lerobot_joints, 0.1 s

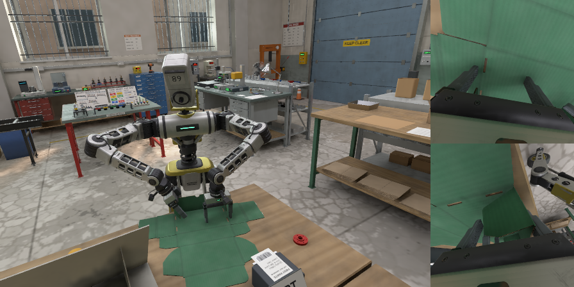R joints 95 42 -124 115 -87 32 -25, 371 -70 860, 1 50 -86, -100 0 -2, 88. L joints 92 22 -118 93 -89 63 -107, 438 82 835, 0 0 -100, 5 -100 0, 100. Torso joints 421. Base. Camera 1390 -75 1541, -93 16 -34, 19 98 -5
{"right_j1.pos": 95.0, "right_j2.pos": 42.1, "right_j3.pos": -123.9, "right_j4.pos": 115.0, "right_j5.pos": -87.0, "right_j6.pos": 32.1, "right_j7.pos": -25.2, "right_grip.pos": 80, "left_j1.pos": 91.9, "left_j2.pos": 21.9, "left_j3.pos": -117.8, "left_j4.pos": 92.6, "left_j5.pos": -89.2, "left_j6.pos": 62.8, "left_j7.pos": -107.1, "left_grip.pos": 91, "t1.pos": 420.9, "forward.pos": 0.0, "left.pos": 0.0, "turn_left.pos": 0.0}

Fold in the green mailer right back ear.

{"right_j1.pos": 94.6, "right_j2.pos": 45.4, "right_j3.pos": -122.6, "right_j4.pos": 113.2, "right_j5.pos": -82.0, "right_j6.pos": 34.3, "right_j7.pos": -32.8, "right_grip.pos": 80, "left_j1.pos": 90.5, "left_j2.pos": 21.3, "left_j3.pos": -118.3, "left_j4.pos": 91.3, "left_j5.pos": -90.0, "left_j6.pos": 61.8, "left_j7.pos": -107.4, "left_grip.pos": 91, "t1.pos": 420.4, "forward.pos": 0.1, "left.pos": 0.1, "turn_left.pos": 0.0}
